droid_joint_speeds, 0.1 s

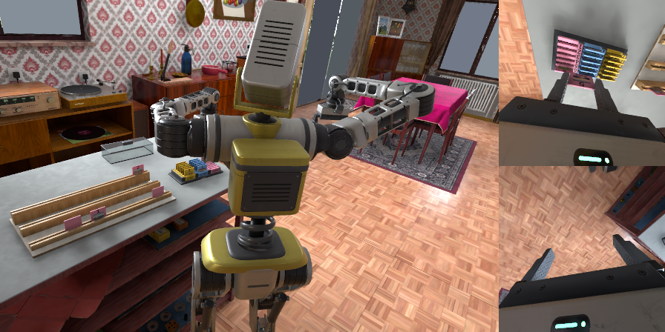R joints -11 115 19 116 -65 85 -149, 350 -356 270, 0 0 -100, 0 100 0, 110. L joints 82 11 -77 53 75 -101 72, 560 110 141, -7 10 -99, -52 84 12, 47. Torso joints 415. Base. Camera -728 207 684, 87 -21 -44, -19 -98 10

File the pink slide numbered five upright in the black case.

[0.00, 0.00, 0.00, 0.00, 0.00, 0.00, 0.00, 0.00, -0.05, -0.66, -0.11, -1.17, -0.14, 0.26, -0.52, 0.61, 0.000, 0.000, 0.000, 0.00]
